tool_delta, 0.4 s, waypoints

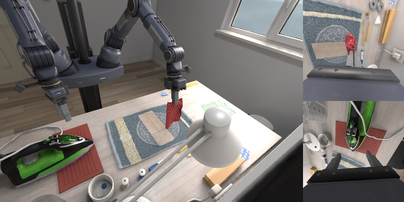R -318 437 418, 17 96 -22, -71 28 65, 80. L 153 439 547, 16 94 -29, 45 -33 -83, 2. Camera 641, 5 63 78, 100 -8 0

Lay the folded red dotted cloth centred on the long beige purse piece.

R555499517507507537500 L436538511495500499499
